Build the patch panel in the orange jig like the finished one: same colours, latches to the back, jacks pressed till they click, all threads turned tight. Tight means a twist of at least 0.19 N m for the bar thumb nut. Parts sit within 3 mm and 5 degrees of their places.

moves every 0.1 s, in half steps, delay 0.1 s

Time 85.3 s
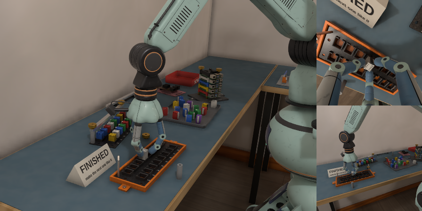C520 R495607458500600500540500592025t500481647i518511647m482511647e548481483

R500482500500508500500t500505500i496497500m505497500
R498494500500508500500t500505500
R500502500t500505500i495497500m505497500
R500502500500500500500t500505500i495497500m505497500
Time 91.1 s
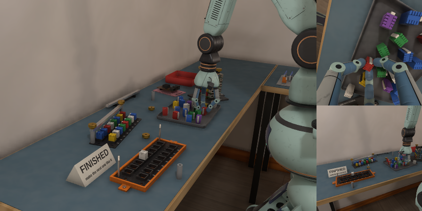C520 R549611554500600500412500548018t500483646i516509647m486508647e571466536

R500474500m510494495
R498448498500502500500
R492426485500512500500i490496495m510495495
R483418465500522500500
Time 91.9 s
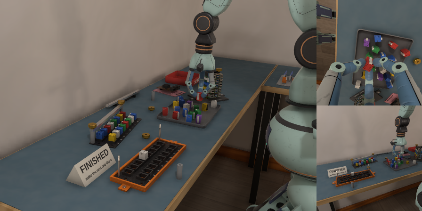C520 R540591538501600501429500571017t500483646i515508646m486508647e582455521

R438502386498544502500
R438502386498544500500
R438502384498546500500
R437502388498546502500
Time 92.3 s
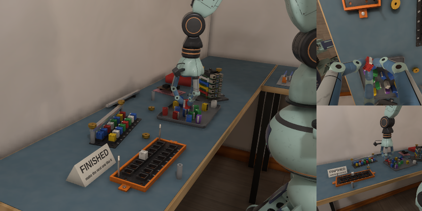C520 R527591514501600501457499590017t500483646i515508646m486508647e576456512

R437502388498544502500
R438502386498544502500
R438502386498546502500
R438504386496546499500
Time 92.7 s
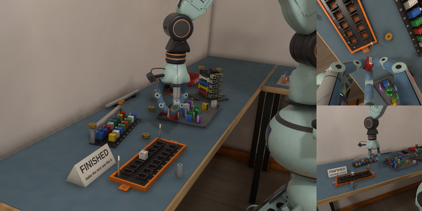C520 R513591490500600501489499599017t500483646i515508646m487508647e568461503

R438504386496546499500
R438502386498544502500
R439504388500544502500
R444512397498542502500
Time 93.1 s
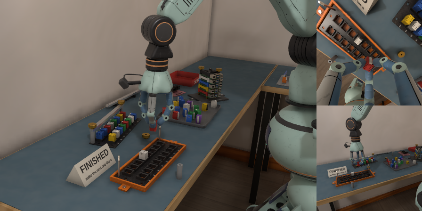C520 R500591466500600501523499597017t500483646i515508646m487508647e559468492

R460538428498532502500
R476564458498522500500
R490566484498512500500
R497556495
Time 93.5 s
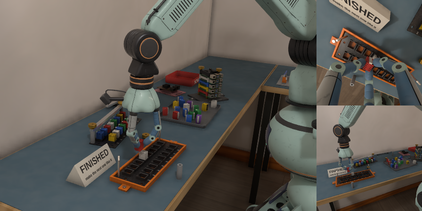C520 R492601452501600501543499590017t500483646i515508646m487508647e550479482

R500530502500500502500
R502510502
hold
R500500500
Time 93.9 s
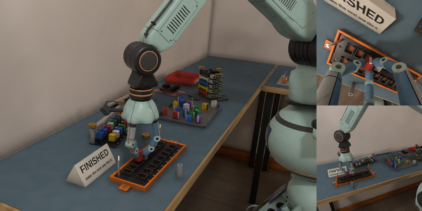C520 R492606452500600500544499590017t500483646i515508646m487508647e547483480

hold
R500504500500504500500
R502506500500508500500
R502510500500506500500
R502514500
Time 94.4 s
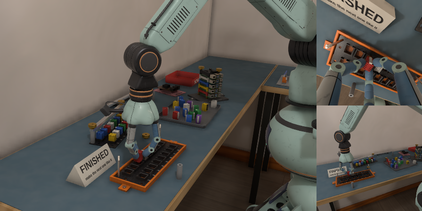C520 R492607452500600500546500589017t500483646i515508646m487508647e547483480

R500514500
R500512500
hold
hold
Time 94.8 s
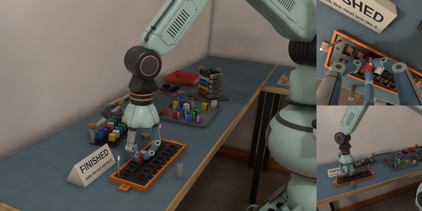C520 R492609452500600500547500588017t500483646i515508646m486508647e546485480

hold
Rt500505498i493497498m507496497
R500502500t500502499i498499499m503498499
Rt500499500i501500500m499501500
R498498500t500497500i502501500m497502500
R498484500t500497500i502501500
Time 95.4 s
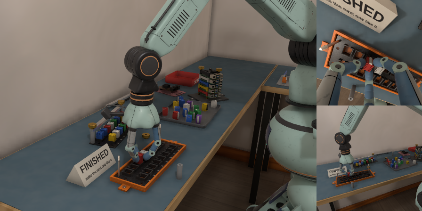C520 R492609452500600500547500588020t500482646i516509646m485508647e546485480

R500468500
R498470500500496500500i500500499
R496484499500492500500t500504501i496498501m505497500
Ri497499501
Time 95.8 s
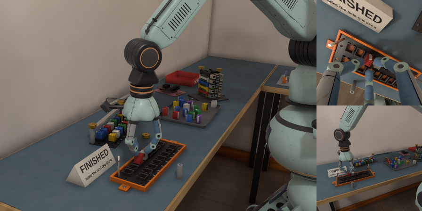C520 R492604452500600500545500589024t500480646i517510646m483510647e548482481

Ri497499501m505497500
Rt500506500i495497500m505497500
Rt500506500i495497500m505497500
Rt500506500i495497500m505497500
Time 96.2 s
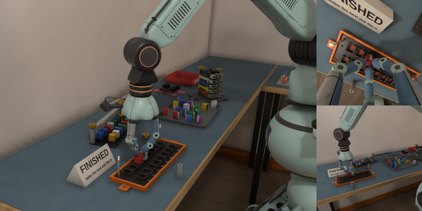C520 R492604452500600500544500590012t500486647i513508647m489506647e548482481

R500502498t500506499i495497499m506497499
Rt500506499i495497499m505497499
R500506500t500505500i495497500
R500516500t500504500i495497500
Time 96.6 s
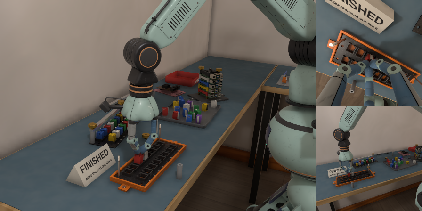C520 R492604452500600500544500590000t500492647i508505647m494504648e548482481

R500524500t500503498i496498498m505497497
R500526500t500508495i491495494m511494494
R500528500t500508496i491495495
Rt500509496i491495495m511494495
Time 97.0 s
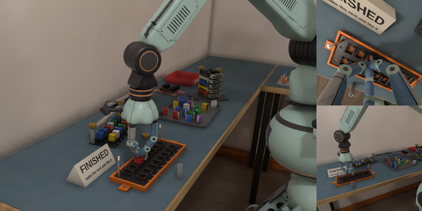C520 R492606452500600500544500590000t500492647i507503646m495503647e547483480

Rt500510495i490495494m512493494
Rt500511494i488494493m513492493
Rt500512494m514492492
R500518500i487493493
R500490502500498500500t500506496i493497495m508495495
R503460508t500494499i504503499m495502499
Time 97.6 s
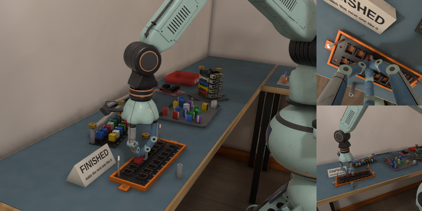C520 R492606452500600500544500590000t500492647i507503647m495503647e547484480

R512440540500494500500t500486500i511507500m487507500
R525442578500488500500t500486500i512507501m487508500
R533466608500486500500t500491500
R535488618500484500500
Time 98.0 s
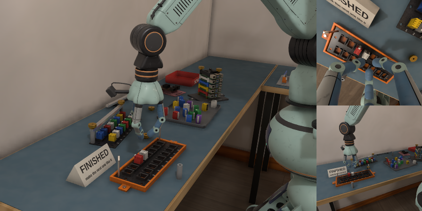C520 R495595463500600500538500593022t500480647i516509646m484509646e553475486

R537500623500484500500
R539500625502484498500
R539500625502486498500
R537500621502486500500
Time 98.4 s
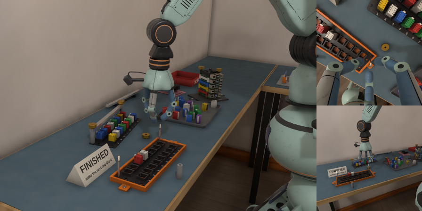C520 R504595490500600500527500596028t500478646i519511647m481511646e559467500

R537500621502484500500
R537500621502484498500
R537502621502486498500
R537500621502486500500
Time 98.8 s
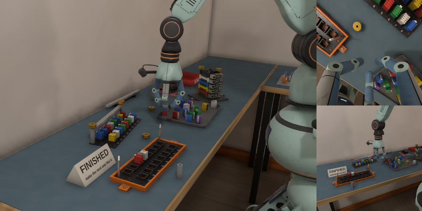C520 R512595516500600499516501599028t500478646i519511647m481511646e565464512

R537500623502484500500
R535502618502484498500
R532512604502488498500
R528522587502488498500
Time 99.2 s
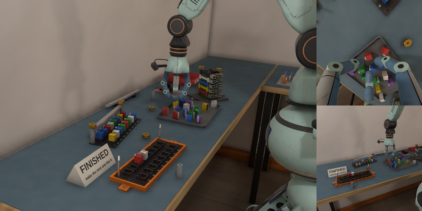C520 R520595542500600499505501600028t500478646i519511647m481511646e569463522

R518534557502490500500
R508538531502494500500
R502526512
hold
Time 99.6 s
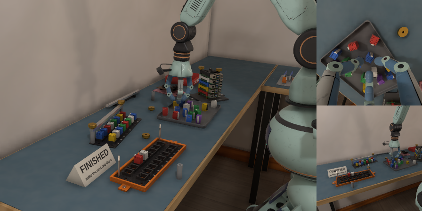C520 R523602553500600500499500600028t500478646i519511647m481511646e566467530

hold
hold
R500514500500498500500
R500526502
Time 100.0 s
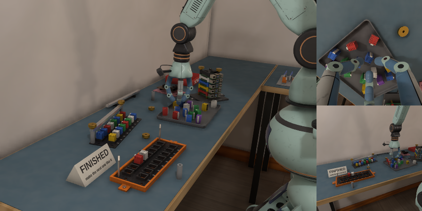C520 R523603553500600500499500600028t500478646i519511647m481511646e566467530

R500530502
R500528500
R500522500
R500516500t500505500i495497500m504497500
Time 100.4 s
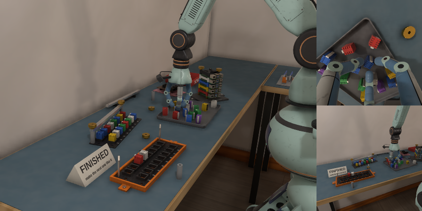C520 R523609553500600500498500600028t500478646i519511647m481511646e562471532

R500508500
Rt500505500i495497500m504497500
Rt500505500i494497499m504497500
Rt500501499i496498498m503499499
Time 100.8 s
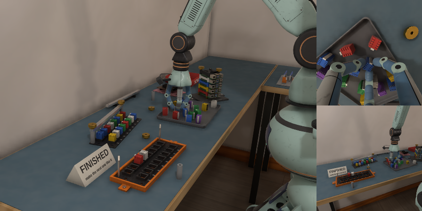C520 R523611553500600500498500600020t500483647i516508648m484509647e561472533

R500502500t500504498i492496496m507496497
Rt500507496i489494494m511494494
hold
R500496500m510495495
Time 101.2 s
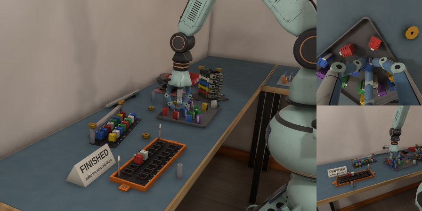C520 R523611553500600500498500600017t500484646i514508647m485508647e561472533

R500474500
R500450498
R496428485500504500500
R489418466500508500500
